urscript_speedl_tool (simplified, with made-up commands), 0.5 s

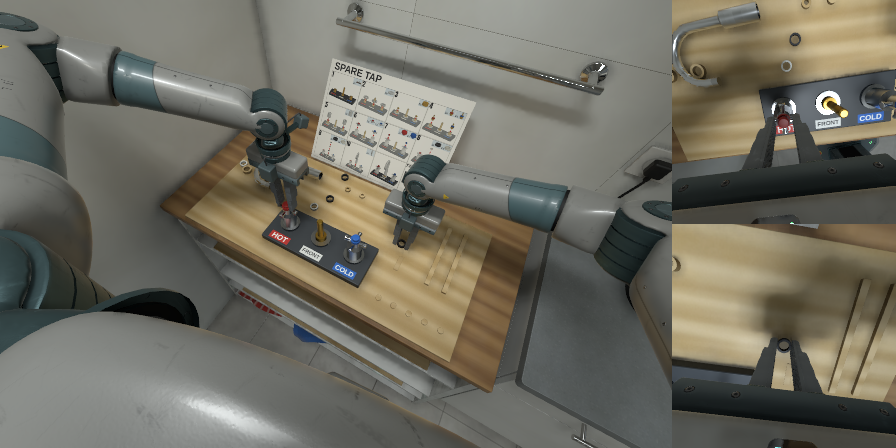R 179 716 414, 0 100 0, 87 0 -50, 22. L -126 613 471, 0 100 0, 87 0 -50, 28. Base. Head 24 56. Camera 739, 0 83 55, 100 0 0

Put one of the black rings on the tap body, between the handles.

right: speedl(in_tool([-0.012, -0.026, -0.149, 0.00, 0.00, 0.00]), a=5)
right: rq_move(235)
left: speedl(in_tool([0.048, -0.102, -0.046, 0.00, 0.01, -0.34]), a=5)
left: rq_move(200)
set_base([0.000, 0.000, 0.000])
set_head([0.00, 0.00])
